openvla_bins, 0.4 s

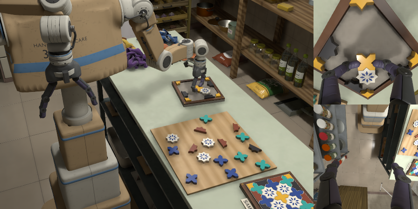R -247 7 1037, 0 82 58, 91 -24 34, 126, tips 0 -74 146, 0 74 147. L 210 -77 1882, 0 82 58, 53 -49 69, 27, tips 0 23 130, 0 -20 131. Base. Camera 1843, 0 -82 -58

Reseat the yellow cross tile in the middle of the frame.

128 128 128 128 128 128 255 128 128 128 128 128 128 127 116 120 128 126 127 24 128 126 128 128 129 128 128 128 128
